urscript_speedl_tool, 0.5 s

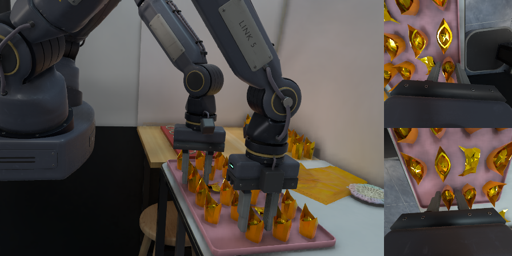R 134 291 532, -1 100 0, 97 1 22, 36. L 30 290 715, 0 100 0, -100 0 -4, 37. Base. Camera 322, 2 24 97, 100 -8 0

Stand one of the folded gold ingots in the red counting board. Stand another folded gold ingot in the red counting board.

speedl(in_tool([0.000, 0.000, 0.002, 0.00, 0.00, 0.00]), a=5) # right
rq_move(182) # right
speedl(in_tool([-0.001, 0.001, 0.002, 0.00, 0.00, 0.00]), a=5) # left
rq_move(183) # left
set_base([0.000, 0.000, 0.000])
